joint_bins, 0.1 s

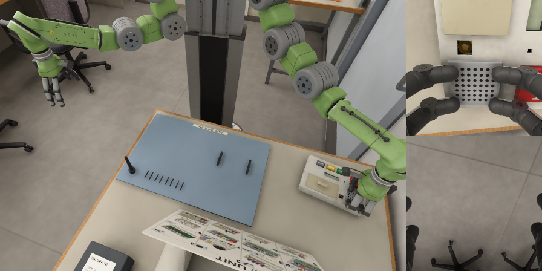R joints 52 -18 95 38 114 156 56, 333 -524 946, 1 0 -100, 99 11 1, 126, tips 18 -74 147, 18 74 147, -18 74 147, -18 -74 147. L joints 39 42 22 30 38 -115 -19, 538 563 834, 1 1 -100, -95 31 -1, 29, tips 18 23 129, 18 -22 129, -18 -22 129, -18 23 129. Torso joints 675. Base. Camera 922 139 1579, -59 -12 -80, -19 98 0

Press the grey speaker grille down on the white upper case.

128 128 128 128 128 128 128 255 128 128 128 128 128 128 128 128 128 128 128 128 128 128 128 128 128 128 128 65 128 128 129 128 127 129 128 127 129 128 128 128 128 128 128 128
